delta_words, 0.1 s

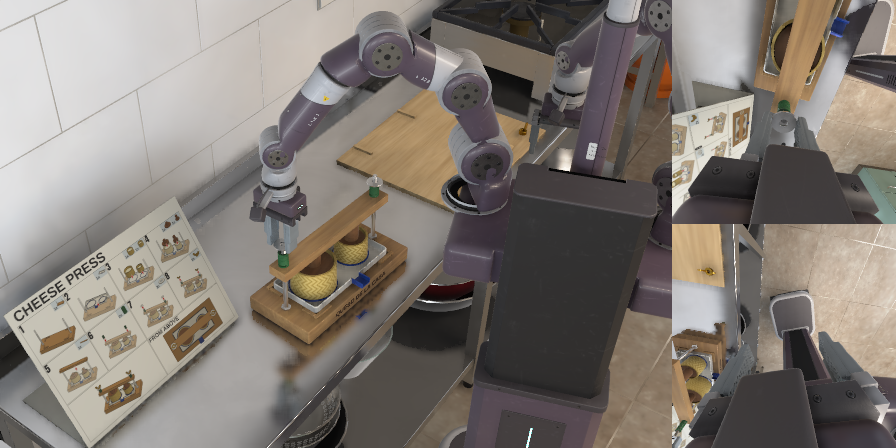R 473 1061 1515, 0 100 0, 96 0 -28, 94. L -103 1130 1299, 0 100 0, 83 0 -56, 34. Base. Camera 1361, 0 64 77, 100 0 0

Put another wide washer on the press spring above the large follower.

R right 0 tipaway 0 L down 4 close 34
